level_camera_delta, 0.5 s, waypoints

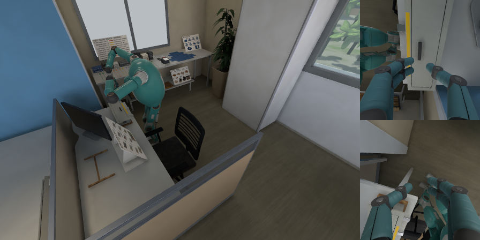R -844 924 1680, 0 100 1, 57 0 82, 31, tips 0 -25 145, 12 24 147, -12 23 147. L -684 870 1325, -1 100 0, -85 -1 -53, 24, tips 0 21 145, 12 -20 147, -12 -20 147. Base. Camera 1815, -2 66 75, 100 3 0

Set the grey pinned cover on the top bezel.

done
